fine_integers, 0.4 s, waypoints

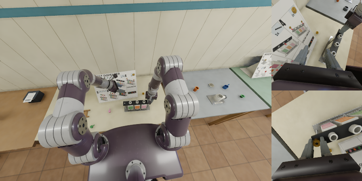R 385 -192 975, 0 0 -100, 24 97 0, 25. L 486 46 1075, 19 -64 -74, -96 -29 1, 56. Base. Camera 14 -11 1716, 56 -8 -82, -14 -99 0
38512,-19169,97543,-3829,-31158,59,2478,48567,4581,107489,20811,-15347,7967,5613,0,0,0

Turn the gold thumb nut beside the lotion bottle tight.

38517,-19174,97550,-18051,-25681,67,15,48567,4594,107489,20811,-15346,7968,5613,1,6,-1
